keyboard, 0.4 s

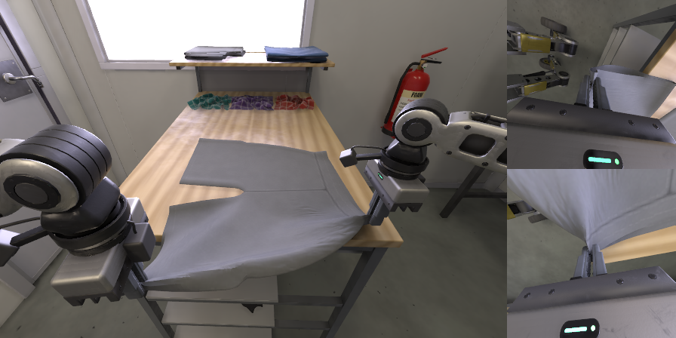R 252 338 303, 0 100 0, 3 0 100, 6. L -170 316 155, 0 100 1, -12 -1 99, 8. Base. Head 0 35. Camera 1196, 0 58 81, 100 0 0

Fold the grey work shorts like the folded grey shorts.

R> a1 r13 w6 x2 L> a1 r25 w15 x4
